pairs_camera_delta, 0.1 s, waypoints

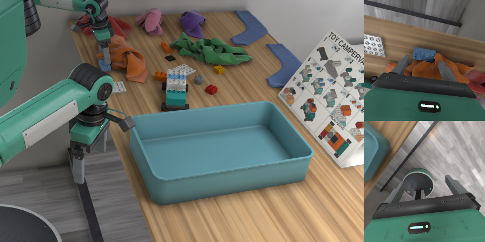R -208 93 1225, -10 81 57, -27 53 -80, 110. L -288 -245 2001, 6 78 62, -35 -56 75, 80. Base. Camera 1025, 10 -81 -57

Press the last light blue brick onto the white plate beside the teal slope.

R: position x=+1 y=+1 z=+0 rotation rx=+0.0 ry=+0.0 rz=+0.0 | L: position x=-1 y=+2 z=+1 rotation rx=-0.2 ry=+0.5 rz=+0.4 | base forward=+0 left=+0 turn_left=+0.0
